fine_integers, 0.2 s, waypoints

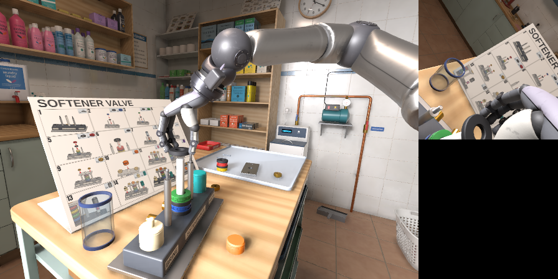R 482 -104 176, 0 0 -100, 98 20 0, 39, tips 12 10 104, 17 61 105, 4 61 105, -11 55 102. Base. Camera 232 201 271, 50 -85 -19, -86 -51 3
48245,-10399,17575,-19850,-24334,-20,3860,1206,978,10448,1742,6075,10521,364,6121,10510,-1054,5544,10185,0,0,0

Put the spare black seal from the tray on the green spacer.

48158,-10456,16910,-19847,-24334,-14,2341,1182,1532,10423,1804,5891,10544,400,5859,10478,-1056,5539,10188,1,3,0
